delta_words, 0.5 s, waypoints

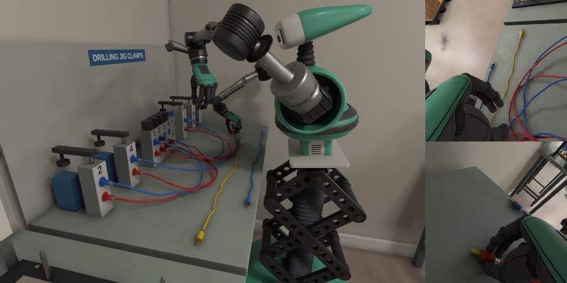R 115 444 1350, 2 99 14, 100 -3 3, 12, tips 16 32 125, 24 59 126, 7 58 125, -10 40 66, -21 39 59. L -55 184 870, -19 96 19, -51 -26 82, 25, tips 15 -27 124, 23 -67 125, 7 -66 125, -10 -40 66, -21 -39 59. Base. Camera 1310, 0 35 94, 100 0 0

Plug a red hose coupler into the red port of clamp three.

R left 1 up 15 tipaway 10 close 12t503527489i497486495m499488494r500500497l500501498 L left 1 away 1 tipaway 0 close 1t500500500i500499500m500499500r500500500l500500500 B500500500
